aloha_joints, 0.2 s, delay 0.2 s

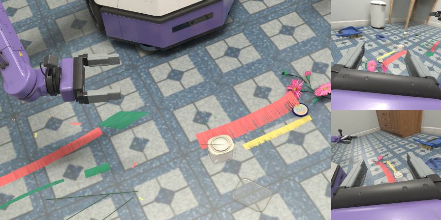R joints 136 68 12 90 52 -80 79, 526 -320 330, 33 94 -7, 94 -34 -2, 94. L joints 106 125 49 127 2 -41 73, 403 337 280, 74 -67 -7, -68 -73 -9, 94. Torso joints 45. Camera 1320 -457 1244, -57 18 -80, 41 91 -9
[1.845, 2.189, 0.854, 2.212, 0.037, -0.723, 1.274, 1.00, 2.371, 1.190, 0.202, 1.570, 0.904, -1.389, 1.384, 1.00, 0.045]

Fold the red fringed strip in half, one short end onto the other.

[1.845, 2.189, 0.853, 2.212, 0.038, -0.723, 1.273, 1.00, 2.431, 1.202, 0.144, 1.652, 0.868, -1.237, 1.321, 1.00, 0.045]
